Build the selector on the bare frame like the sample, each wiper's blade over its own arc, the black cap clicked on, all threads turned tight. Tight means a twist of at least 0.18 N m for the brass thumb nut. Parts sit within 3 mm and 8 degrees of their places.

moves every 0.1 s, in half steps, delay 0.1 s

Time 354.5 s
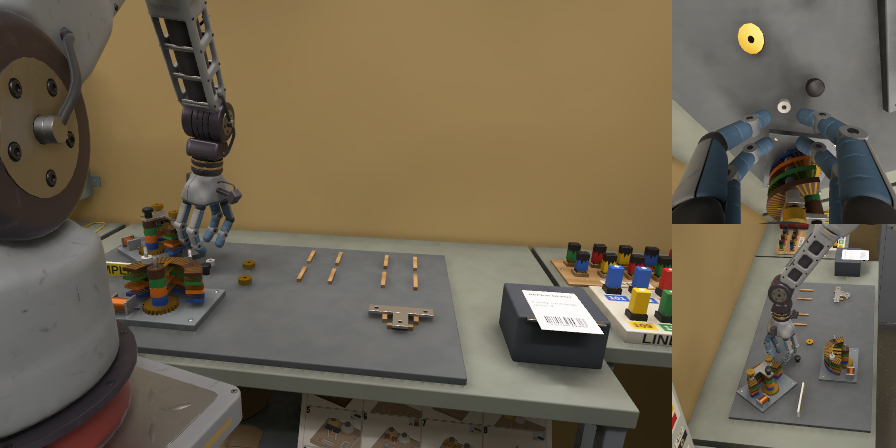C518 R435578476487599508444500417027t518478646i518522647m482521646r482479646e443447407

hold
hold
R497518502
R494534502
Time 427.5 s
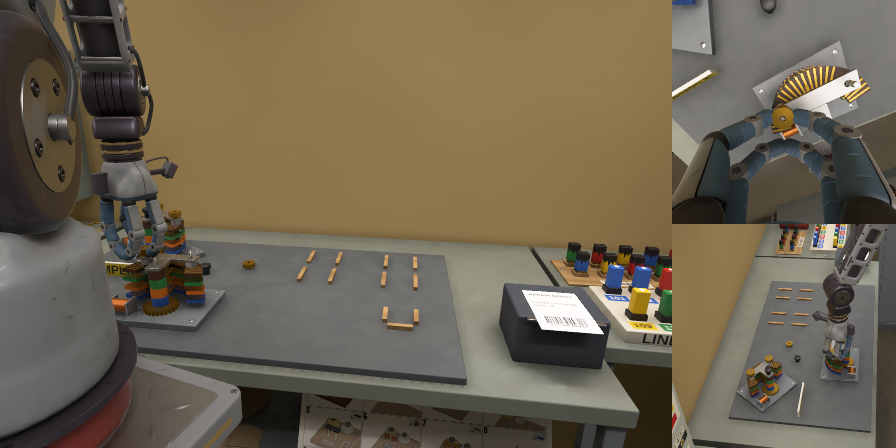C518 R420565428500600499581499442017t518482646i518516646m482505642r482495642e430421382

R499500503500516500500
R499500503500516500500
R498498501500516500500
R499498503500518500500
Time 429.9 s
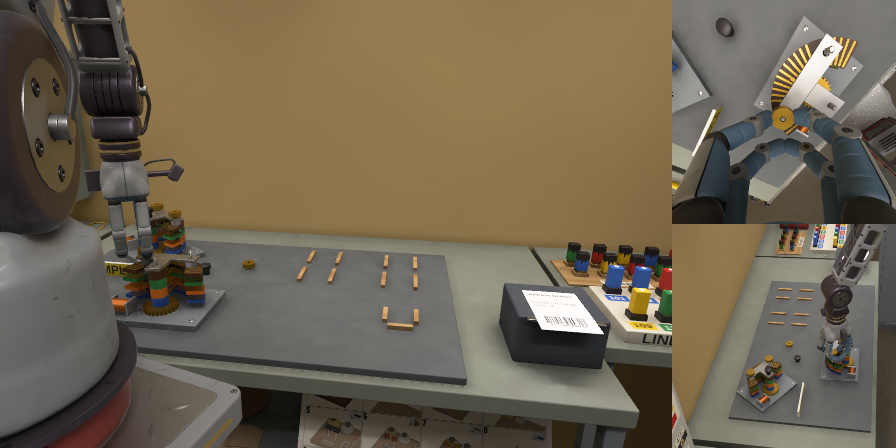C518 R418565430500600499544499410017t518483646i518516646m482505642r482495642e429422383

Rt500499500i500500501m500500501r500500501
Ri500501500m500501500r500499500
R500500500t500499500
Ri500500499m500500499r500500499
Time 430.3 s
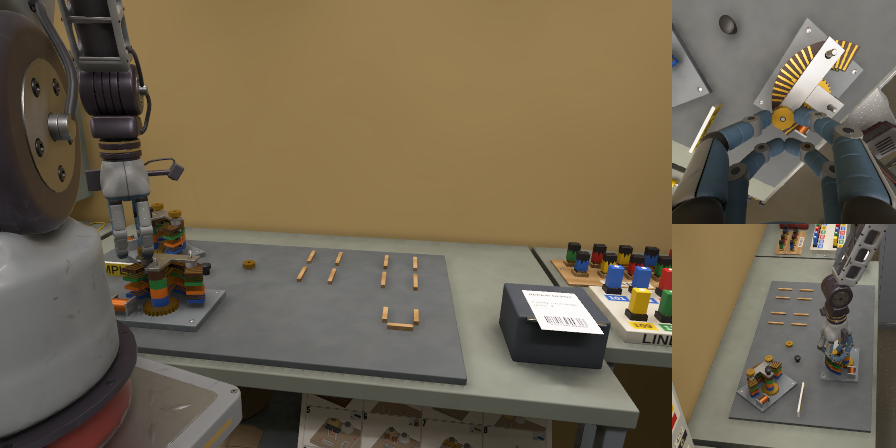C518 R418564430500600499547499412022t518480646i518518647m482507643r482493643e429422382

Rt500497500i500502500m500502500r500498500
R502500496500480500500t500495500i500505500m500509502r500491502
R506500491498438501500m500512502r500487502
R510500489498406501500t501498500m500512502r500488502
R513500491499394503500t501500500m500508502r500492502
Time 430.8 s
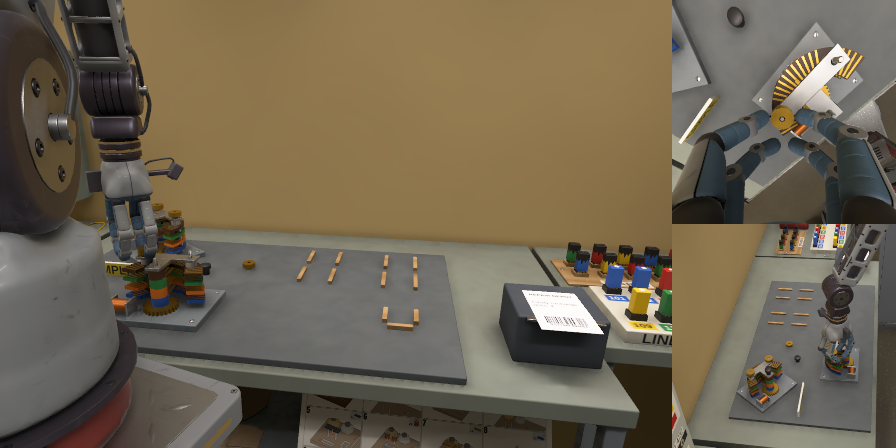C518 R419565429500600499565499424031t518476646i518522646m482514644r482486644e429421382

R515500493499394503500t501502501i500497501m500499502r500502502
R515500497501394502500t500506500i500493500m500493501r500507501
R512500500501414502500t500508500i500490500m500491500r500506500
R507502500498456501500t500510500i500495500m500495500r500505500
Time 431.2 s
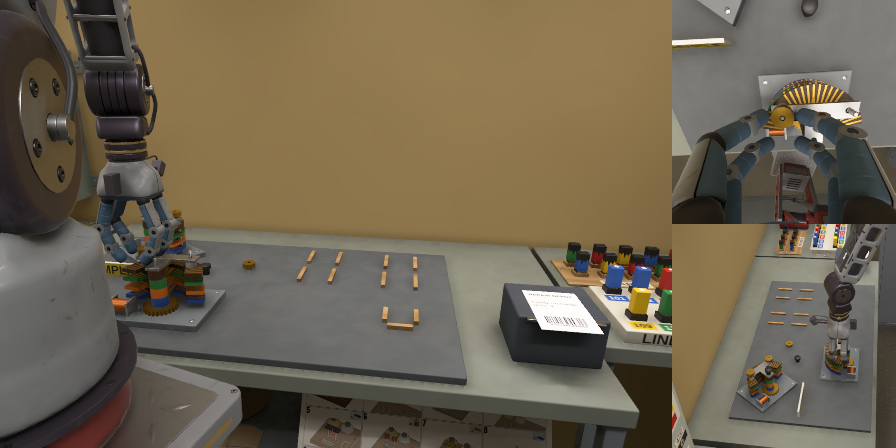C518 R422564428500600499600500492027t519478647i518521647m482518647r482482647e431421382

Rt500503499i500495498m500496498r500505498
R500502500500498500500t500513494i500480491m500483492r500519492
Rt500522488i500467482m500471483r500530483
Rt500526487i500463479m500471482r500529482
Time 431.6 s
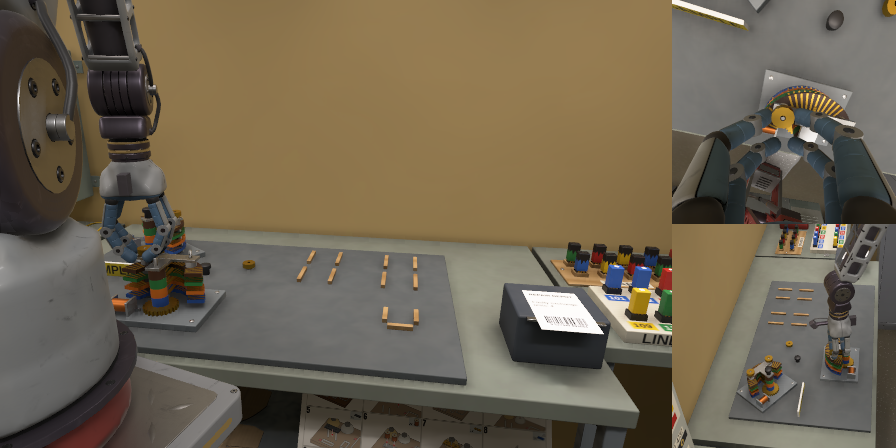C518 R423565428500600499599500513020t519481646i518517646m482506643r482494643e432421382

R499500498500504500500t499526487i500462479m500473483r500527483
R499500498500510500500r500526483
R499500498500514500500
R497500499500514500500
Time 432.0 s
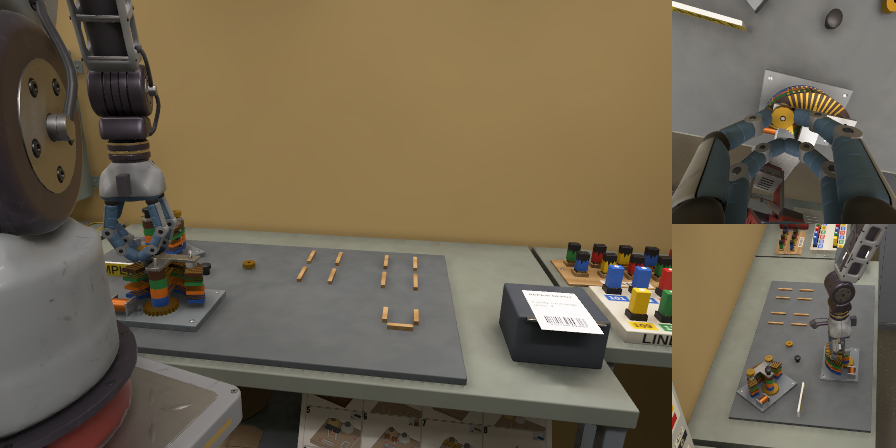C518 R423565428500600499600500509018t519482646i518516646m482505642r482495643e432421382

R497498499499516498500
R497498499499516498500
R497500499500516500500
R497500499500516500500
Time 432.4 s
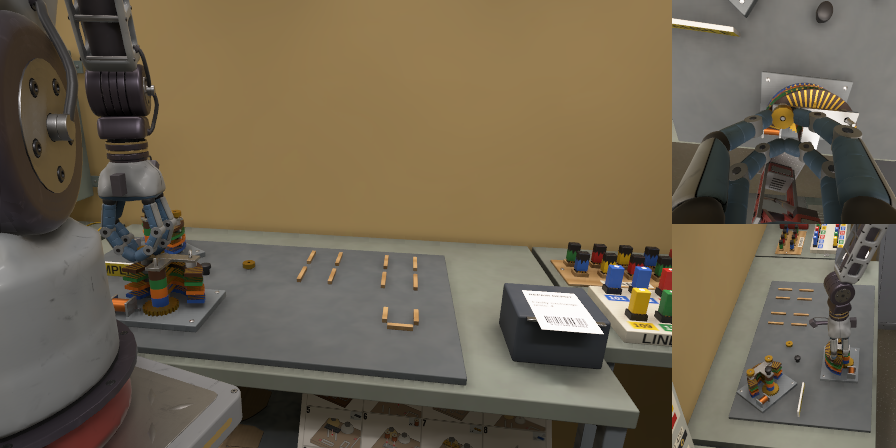C518 R422565428501600499600499497018t518482646i518516646m482505642r482495643e431421382

R497500499500516500500
R497500499500516500500
R498500501500516500500
R498500501500516500500
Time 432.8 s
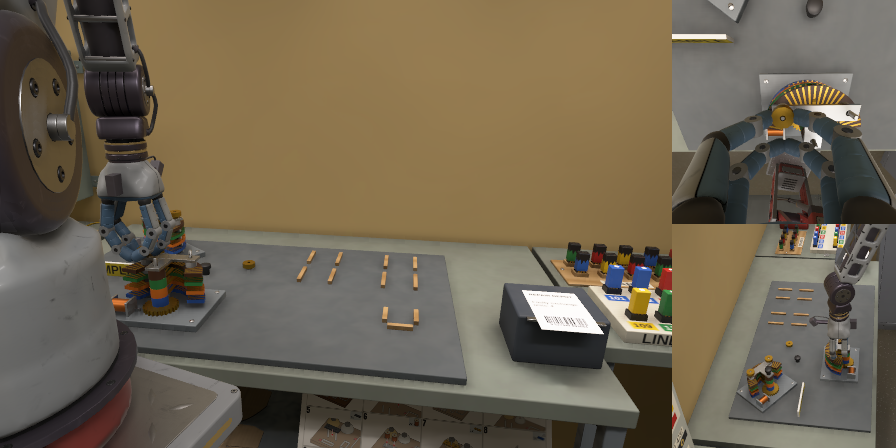C518 R422565428500600499599500484017t517482646i518516646m482505642r482495643e431421382

R498500501502516499500
R497500499502516499500
R497500499500516500500
R498500501500516500500
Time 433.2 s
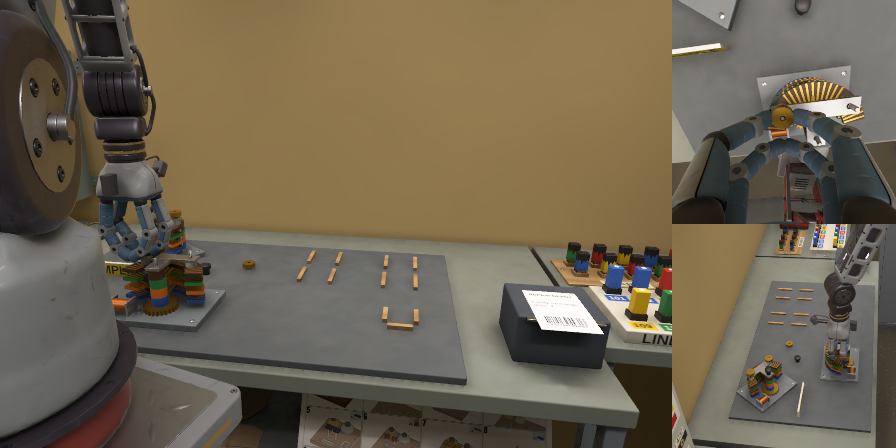C518 R421565428500600499596499473017t517482646i518516646m482505642r482495643e431421382

R498500501500516500500
R498498501500516500500
R498500501500516500500
R497500502500516500500t502526487i499464480
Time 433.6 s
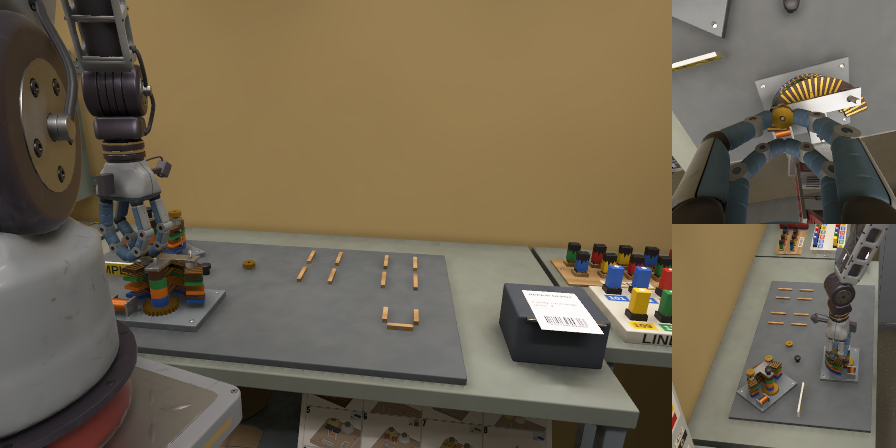C518 R421565428500600499593499463017t517482646i518516646m482505642r482495643e430421382

R498500501500516500500i499464480
R498500501500512500500i499464479
R498500501500508500500i499464479
R500500500500506500500i499464479
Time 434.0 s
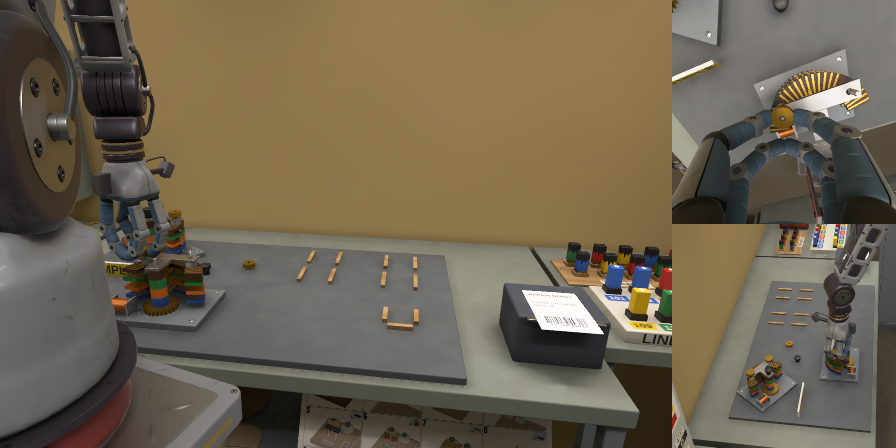C518 R420565428500600499588500453017t518482646i518516646m482505642r482495643e430421382

R500500500500506500500i499464479
Rt500526487i498464479
R498500501500506500500i498464479
R498500501500512500500i498464479
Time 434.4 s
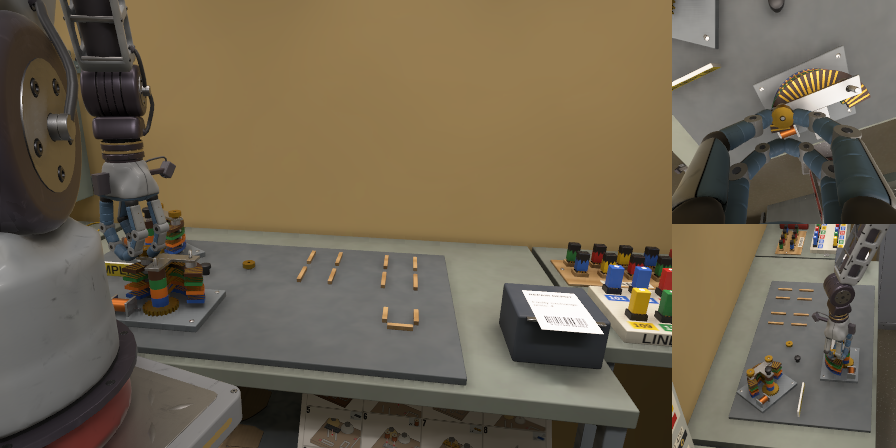C518 R420565428500600499587500451017t518482646i518516646m482505642r482495643e430421382

R498500501499516498500i498464479
R498500501499516498500i498464479
R498500501500516500500i498464480
R498500501502518499500i498464480
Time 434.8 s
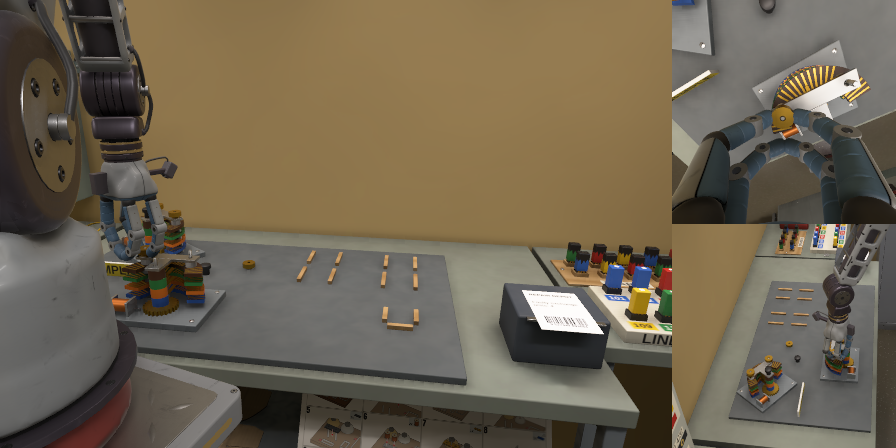C518 R420565428500600499582499442017t518482646i518516646m482505642r482495643e430421382

R499500503502516499500i498464479
R499500503500510500500i498464479
R498500501500508500500i498464479
R500500500500508500500i498464479
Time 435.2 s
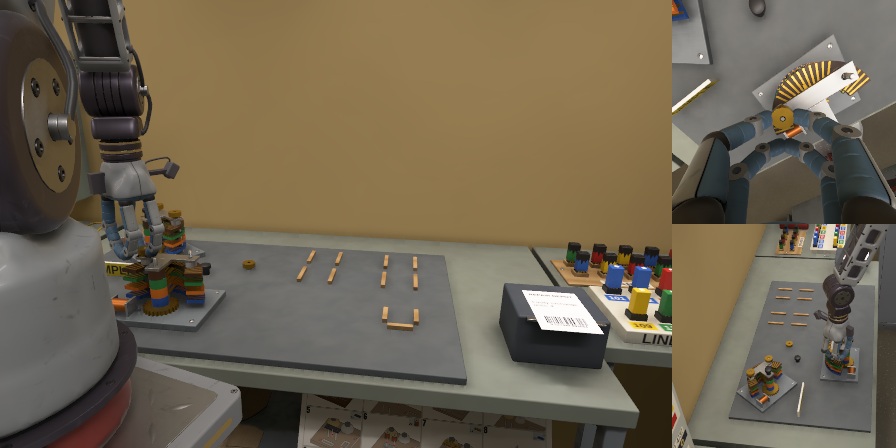C518 R419565429500600499575499434017t517482646i518516646m482505642r482495643e430421382

R500500500500506500500i498464479
R500500500500506500500i498464480
R498500501500506500500i498464479
R498500501500508500500t502526487i497464479
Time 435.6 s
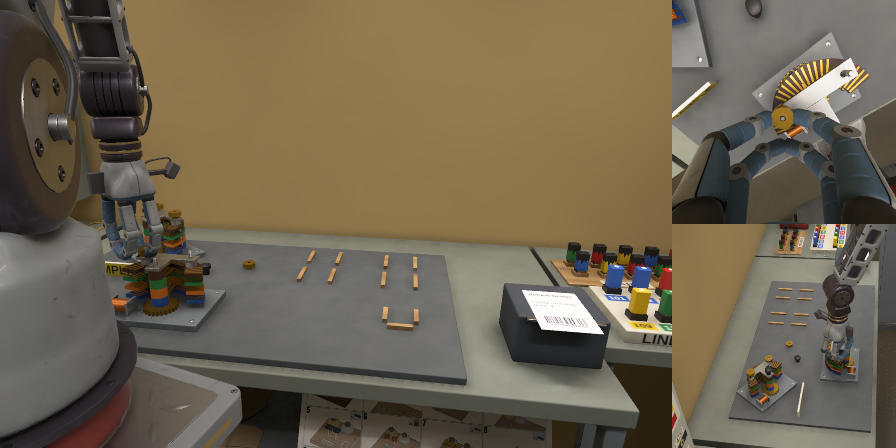C518 R419565429500600499573499432017t517482646i518516646m482505642r482495643e429421382

R500500500500508500500i497464479
R501500502500508500500i497464479
R501500502500508500500i497464480
Ri497464480
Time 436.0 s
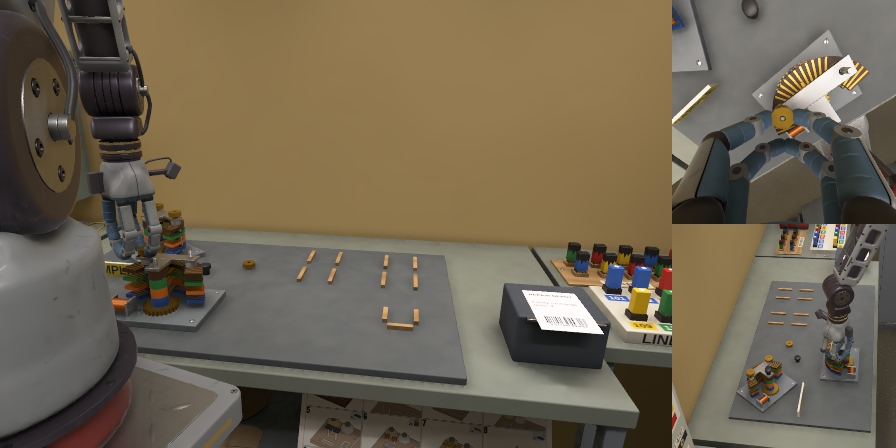C518 R419565429500600499570499429018t517482646i518516646m482505642r482495643e429421382

R498500501500506500500i497464479
R498500501500508500500i497464479
R498500501500508500500i497464479
R500500500500508500500i497464479
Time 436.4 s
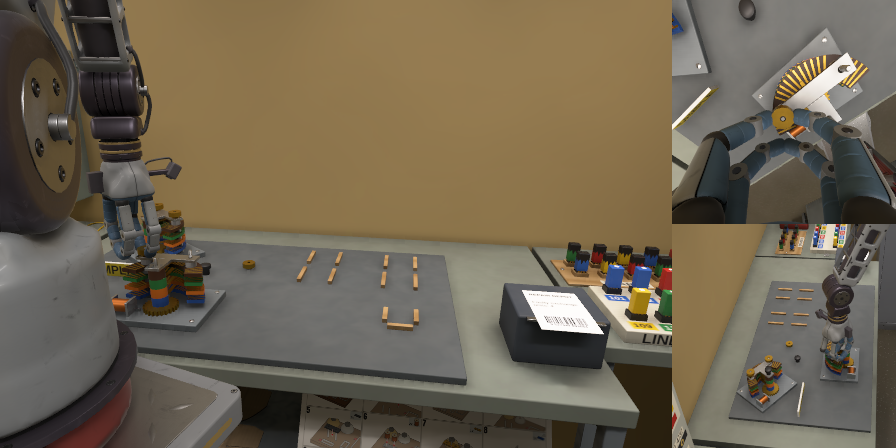C518 R419565429500600499568499427018t517482646i518516646m482505642r482495643e429421382

R500500500500508500500i496464479
R500500500500508500500i496464479
R498500501500508500500i496464479
R500500500500500500500i496464479
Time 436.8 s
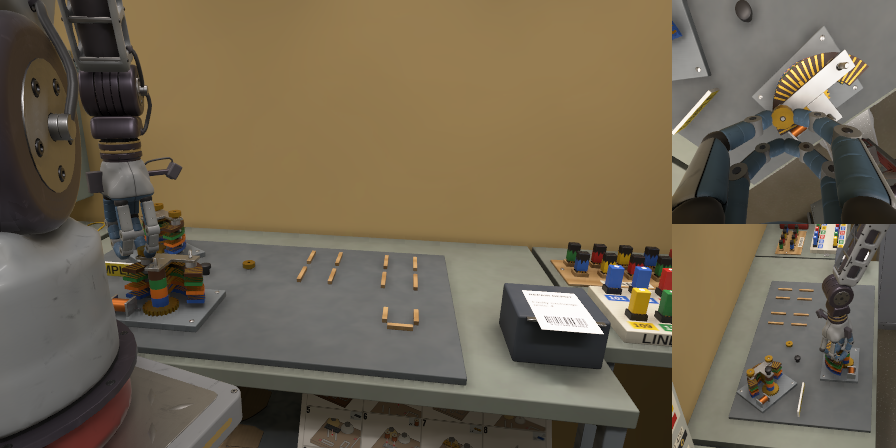C518 R419565429500600499565499424018t517482646i518516646m482505642r482495643e429421382

Ri496464479
Ri496464479
Ri496464479
Ri496464479
Rt501521491i497470485m500478488r500522488
Rt501508497i498488496m500491496r500509496
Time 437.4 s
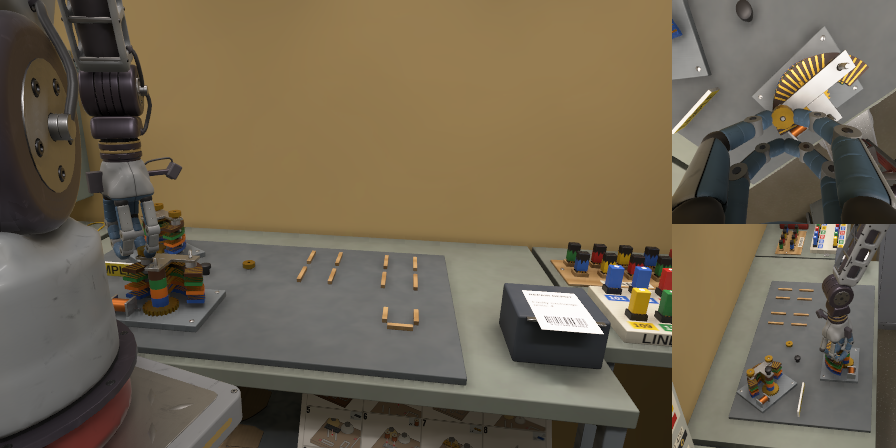C518 R419565429500600499566499425018t517482646i518516646m482505642r482495643e429421382

Rt500499500i500500501m500499500r500501500
Ri500501500m500500499r500500499
Rm500500499r500500499
Rt500500499i500501499m500500499r500500499
Rt500498500i500502500m500502500r500498500
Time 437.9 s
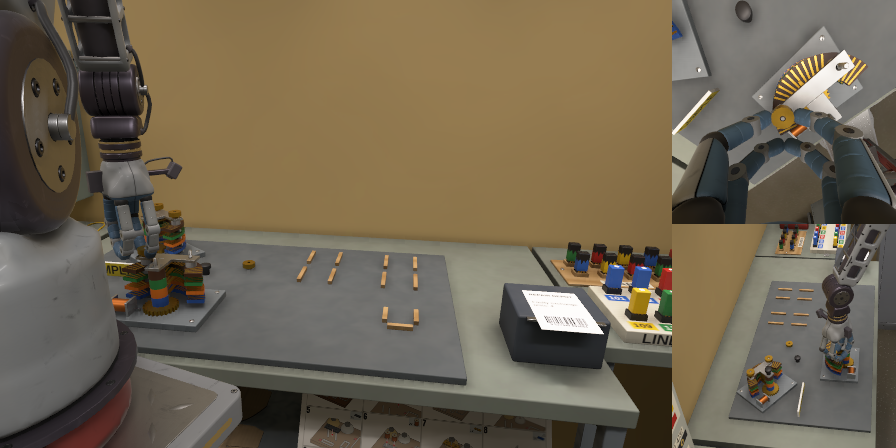C518 R419565429500600499565499424023t517480646i518519646m482507643r482493643e429421382

Rt501495500i500505500m500508501r500492501
Rt501494500i500506500m500512502r500487502
Rt501497501i500506500m500512503r500488503
Rm500509502r500491502
Rt500502500i500500501
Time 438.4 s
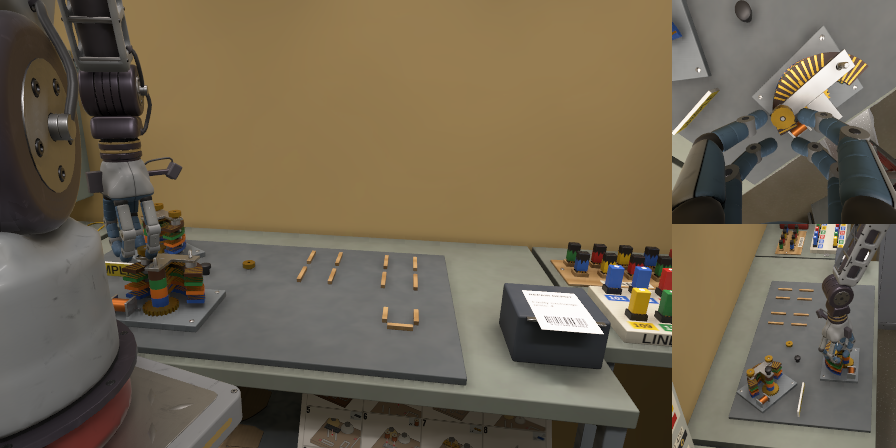C518 R419565429500600499565499424034t518474646i518524646m482518645r482482645e429421382

R500496500t500502500m500503501
R500482500i500498500
R503470501500498500500t500499500i500500499m500502500r500497500
R516468514500492500500m500502500
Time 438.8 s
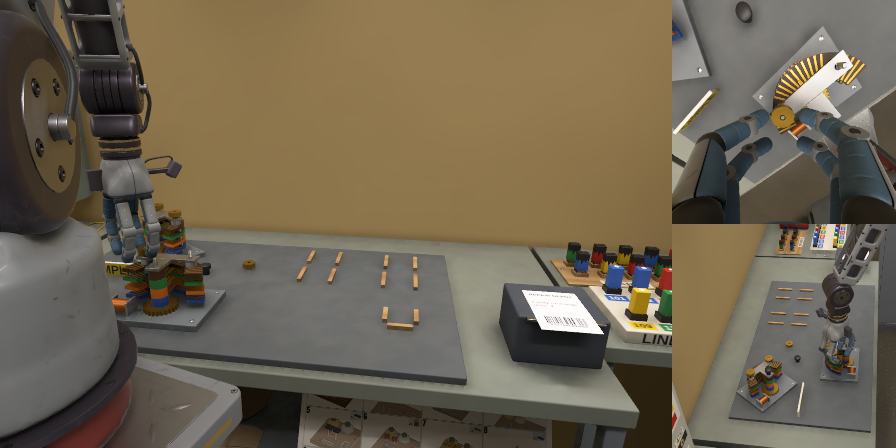C518 R419563429500600499565499424032t518476647i518524647m482523646r482478646e430421381

R534476531500482500500i500501500
R555492548500460500500
R572508563501440502500
R578522569501430502500
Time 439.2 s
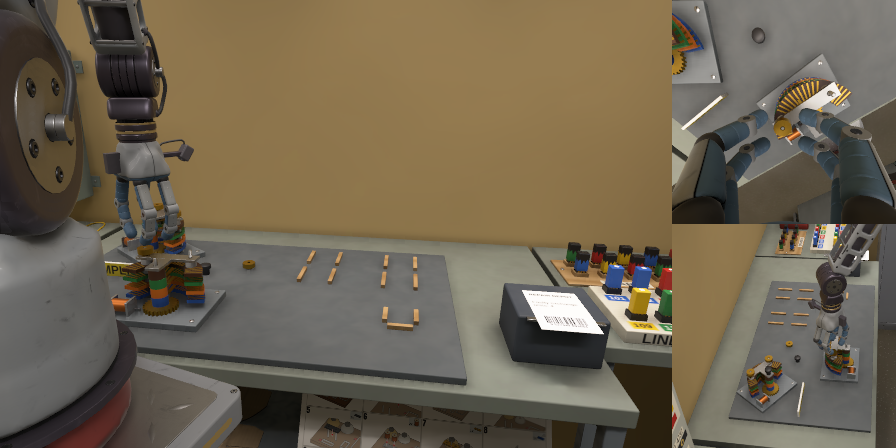C518 R428558437500600499580499440034t518475646i518525646m482525646r482475646e437421383

R576530567500428500500
R574542567500426500500
R574554567501426502500
R572560563503426501500
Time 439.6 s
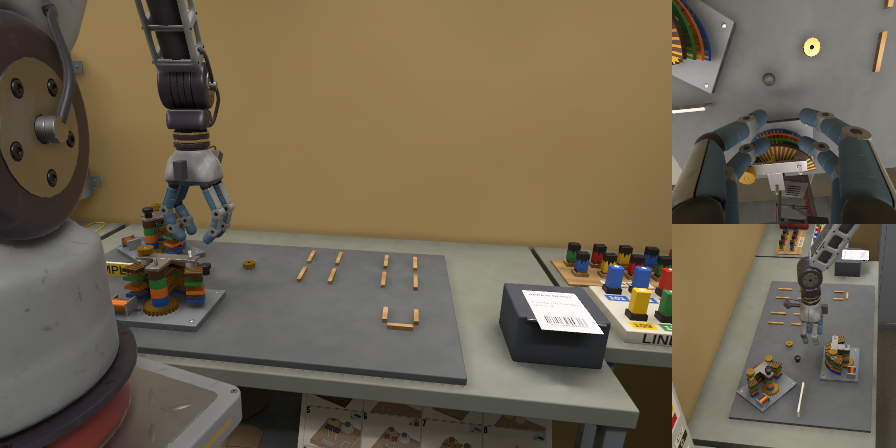C518 R443565450500600499599500484034t518475646i518525647m482525646r482475646e443428392

R566558558503432501500
R551546546502452499500
R537532531502474499500
R520516516502488499500
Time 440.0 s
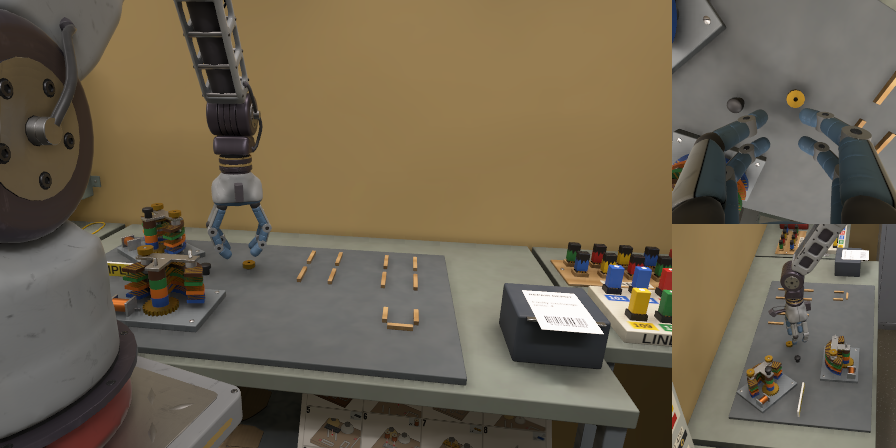C518 R457577462500600500595500530034t518475646i518525647m482525646r482475646e452441403

R510508508
hold
R500500500500500500500
hold
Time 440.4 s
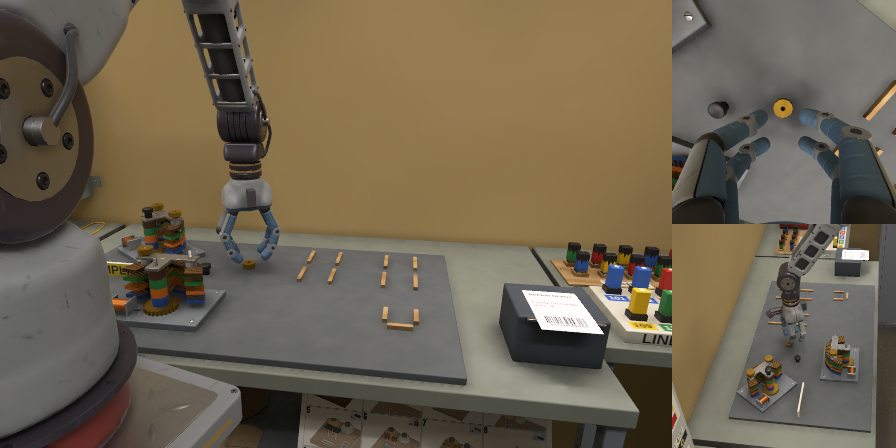C518 R460579465500600500594500535034t518475646i518525647m482525646r482475646e453444405

hold
R498528501
R499552503t500501500i500498500m500499500r500501500
R501542502t500505500i500495500m500495500r500504500
Rt500508500i500492500m500492500r500508500
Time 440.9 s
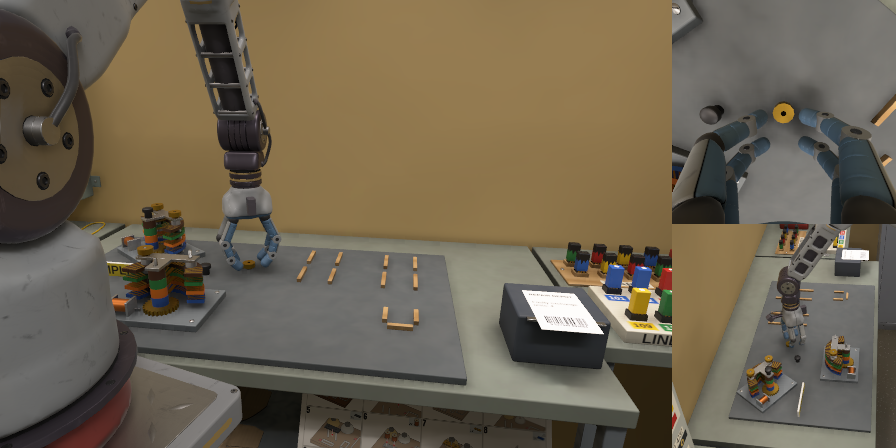C518 R460586465500600500594500535032t518476646i518524647m482524646r482475646e453449408

Rt500505500i500495500m500494500r500510500
Rt500505500i500495500m500495500r500504500
Rt500499500i500500499m500496500r500504500
Rt500504499i500494498m500496499r500503499
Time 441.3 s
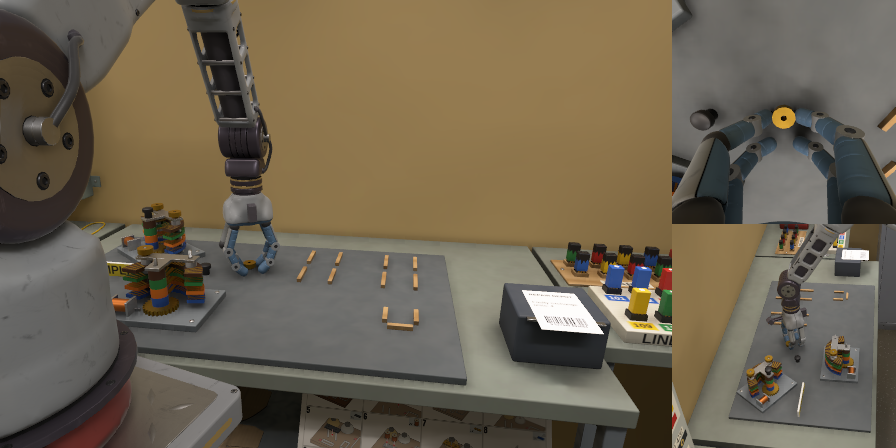C518 R460586465500600500594500535023t518481647i518520647m482518646r482484646e453449408

Rt500509497i500486495m500490496r500511496
Rt500515494i500480492m500484492r500516492
Ri500480492m500486493r500514493
Rt500515494i500479492m500490496r500509496
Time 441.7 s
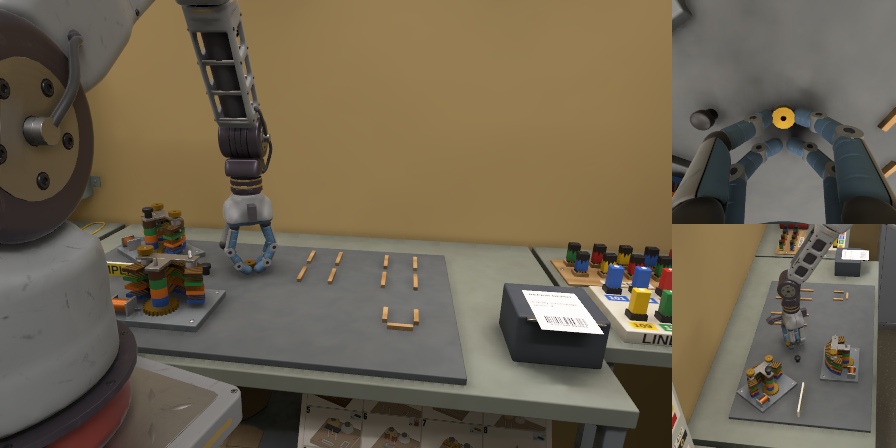C518 R460586465500600500594500535019t518482647i518518646m482507643r482493642e453449408

Rm500492497
hold
hold
R500474500
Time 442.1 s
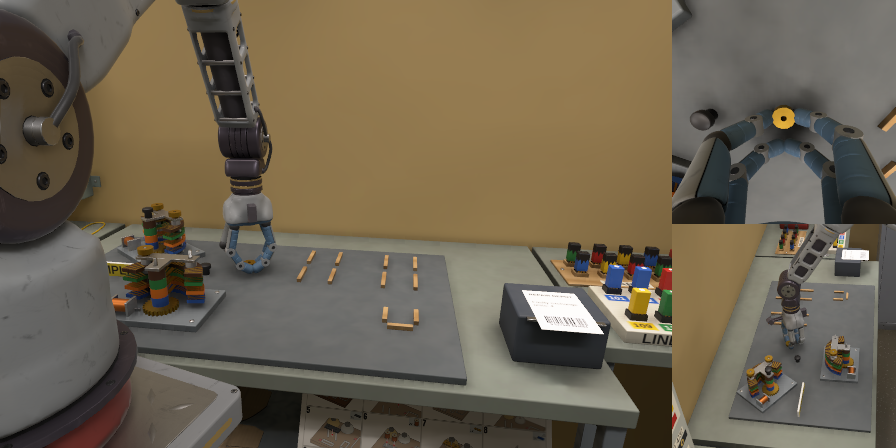C518 R460586465500600500594500535019t518483646i518518646m482506642r482494642e453449408

R499450498500496500500
R494446490500476500500
R488456481500454500500
R485462474500438500500
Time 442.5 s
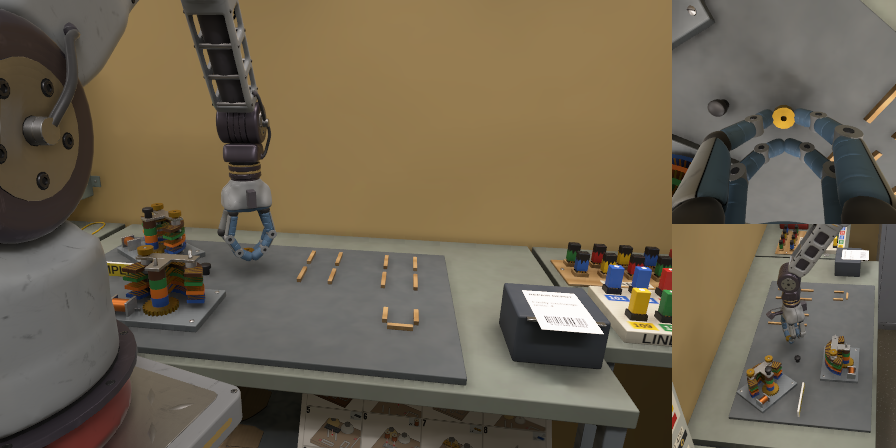C518 R459577464500600500588499547019t518483646i518518646m482506642r482494642e452441402

R486470471498428501500
R486476471498424501500
R483476470498424501500
R483476470501424502500
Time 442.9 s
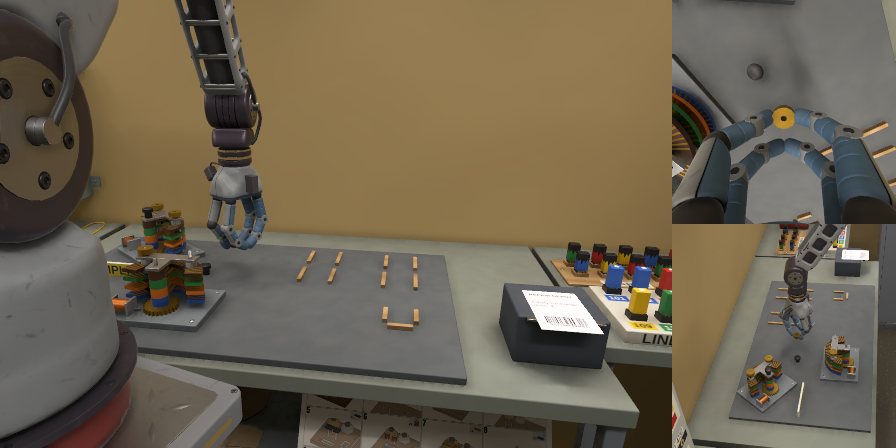C518 R456571458500600500558500582019t518483646i518518646m482506642r482494642e451436398

R483478470501424502500
R484478472498426501500
R483478470498426501500
R485478469500424500500
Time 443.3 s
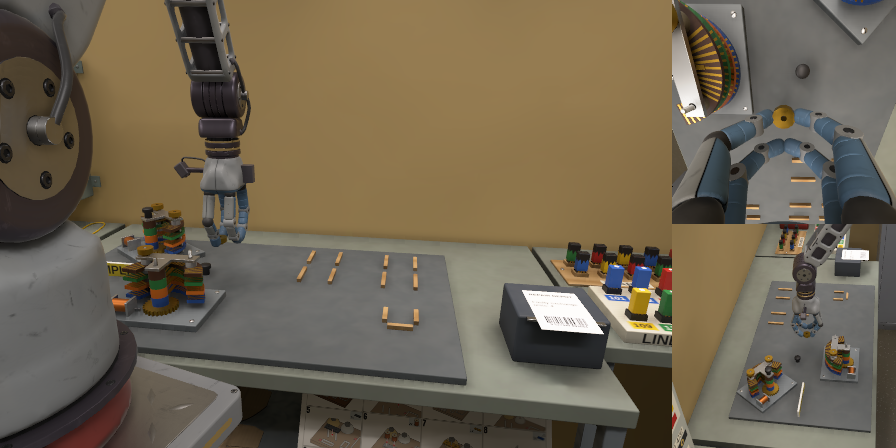C518 R452566452500600500505500600019t518483646i518518646m482506642r482494642e449430393

R485476469500424500500
R483478470498424501500
R482480469498424501500
R481488467500424500500
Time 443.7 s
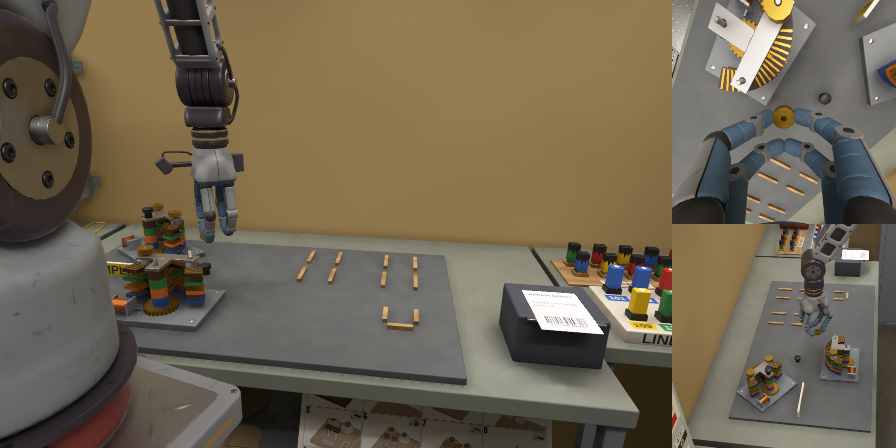C518 R449561445500600500450500586019t518483646i518518646m482506642r482494642e447424387

R483492466500426500500
R483498466498440501500
R483502466498458501500
R488504477500476500500
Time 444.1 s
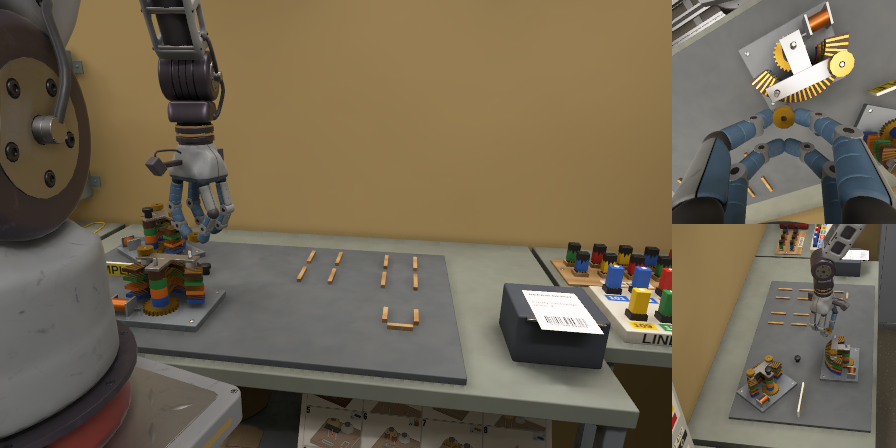C518 R444560436500600500411500546019t518483646i518518646m482506642r482494642e444420382

R494500490500490500500
hold
R500500500
R500500500500500500500
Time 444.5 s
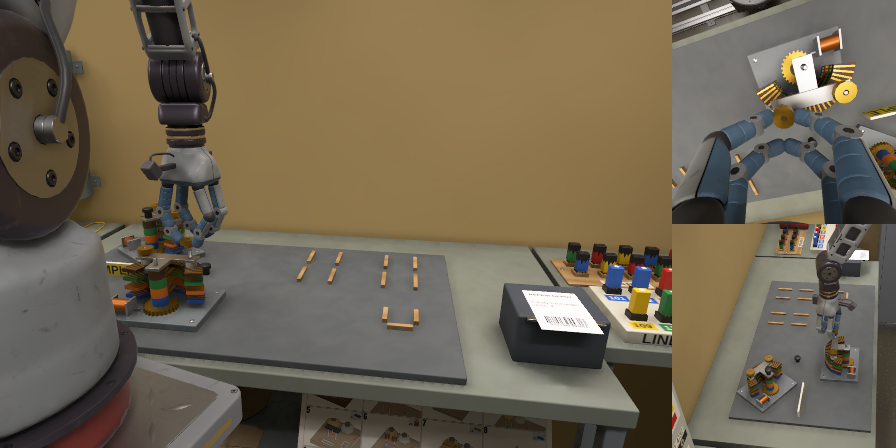C518 R443560434500600500408500539019t518483646i518518646m482506642r482494642e443419381

hold
R500500500
R502502499
R503504498
R504504495
R504504495
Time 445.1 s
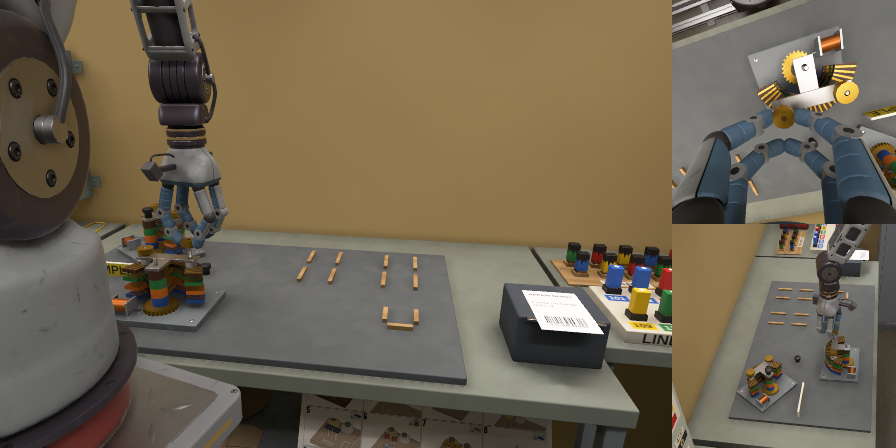C518 R443560434500600500408500539019t518483646i518518646m482506642r482494642e444420382

R502506496
R500510500
R500512500
R500512500
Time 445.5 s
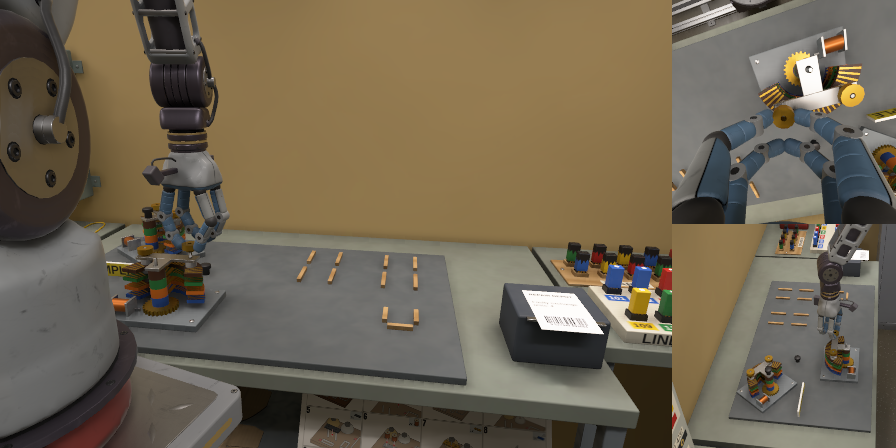C518 R444562433500600500408500539019t518483646i518518646m482506642r482494642e444420382

R500512500
R500510500
R500500500
hold
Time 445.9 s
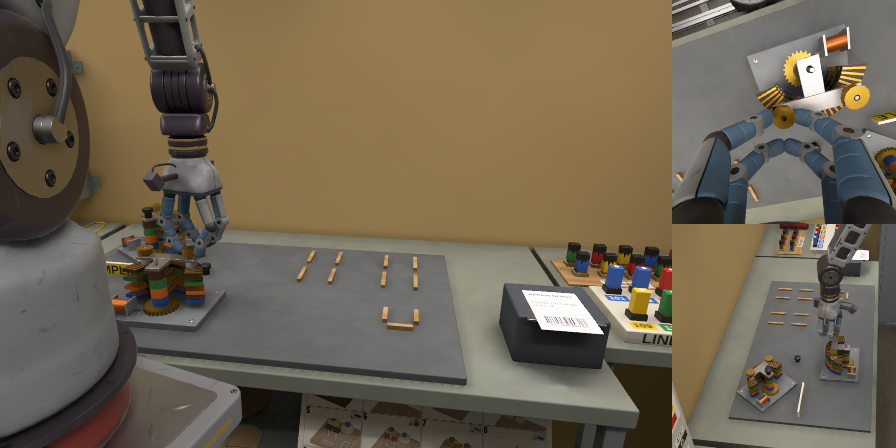C518 R444564433500600500408500539019t518483646i518518646m482506642r482494642e444421384

R500500500
hold
hold
hold
R507500496500548500500
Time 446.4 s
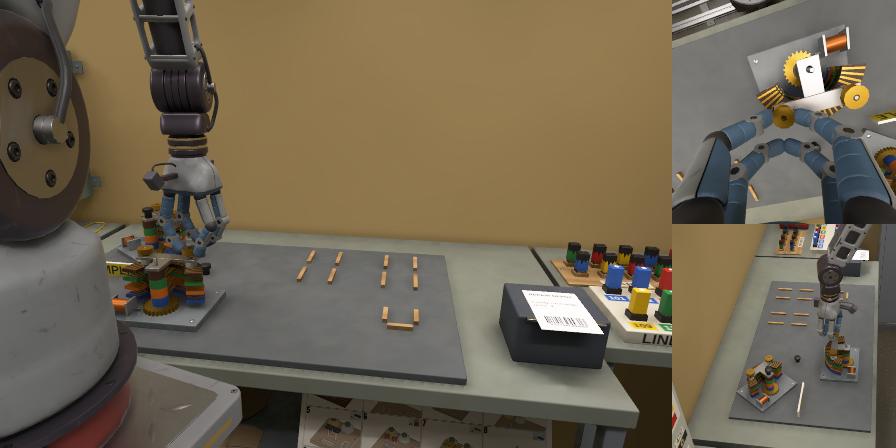C518 R444564433500600500408500539019t518483646i518518646m482506642r482494642e444421384

R512500490502598499500
R512500485502618499500
R508502483500620500500
R505502482500620500500
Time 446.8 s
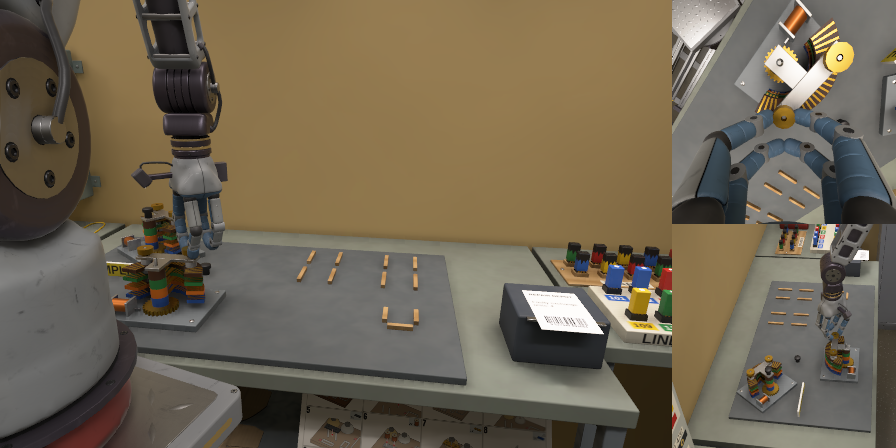C518 R446564431500600500465500594019t518483646i518518646m482506642r482494642e445420382

R500500481499620498500
R495500482499620498500
R494502483500618500500
R489502486500618500500
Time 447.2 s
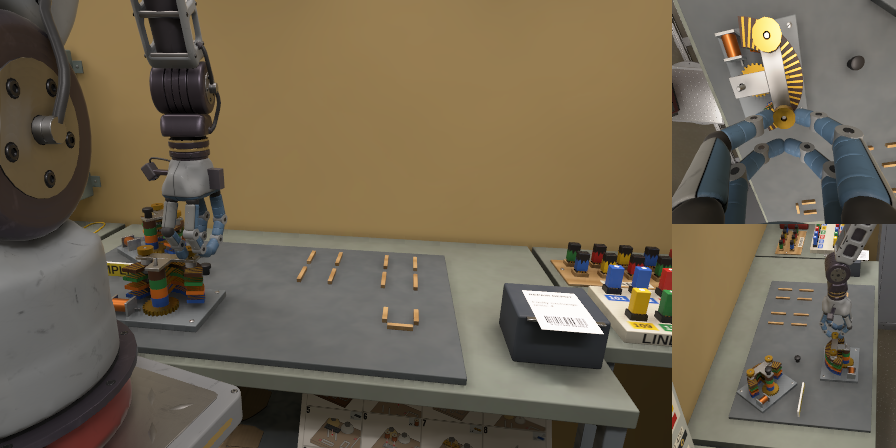C518 R446564427500600500551500586019t518483646i518518646m482506642r482494642e445419381

R485500488500620500500
R482500490499620498500
R481502496499620498500
R481502500500618500500
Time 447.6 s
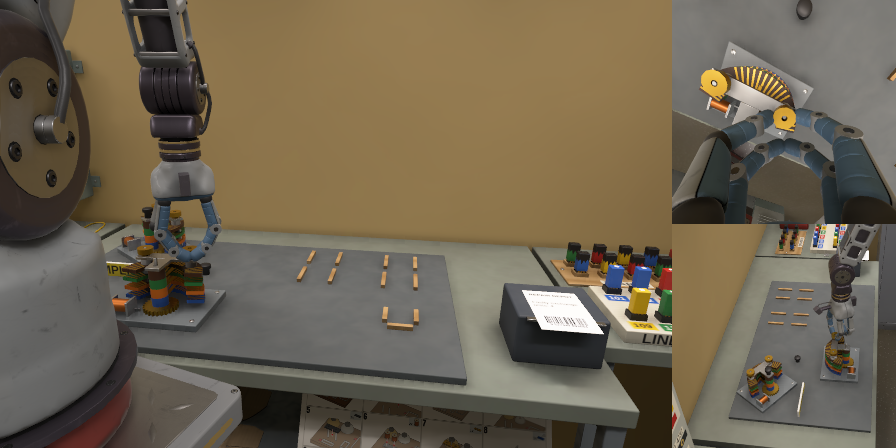C518 R443564425500600500597500525019t518483646i518518647m482506642r482494642e444418380

R481502503500618500500
R482502509500620500500
R484502512500620500500t500510496i500483494m500494497r500506497
R488502515499620498500t500503499i500494498m500498499r500502499
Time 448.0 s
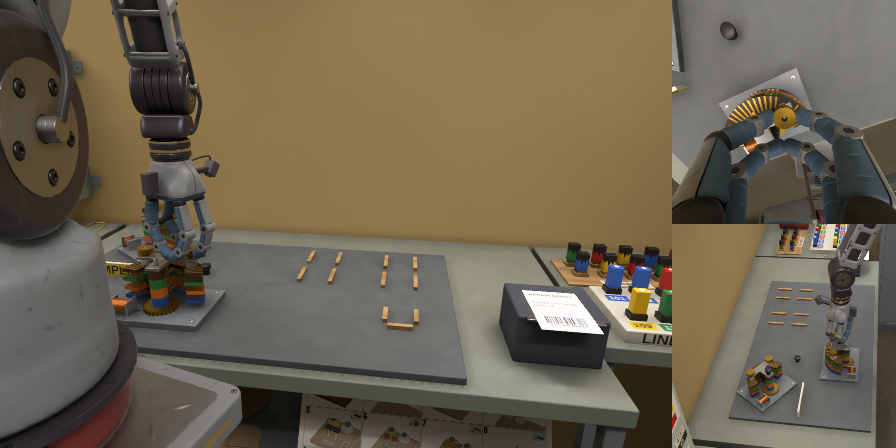C518 R439564426500600500573500431019t518483646i518518647m482506642r482494642e441419380

R491502515499610498500t500499500i500500501m500501500r500499500
R493502512500570500500i500501500
Rm500501500r500499500
Rt500499500i500500499m500501500r500499500
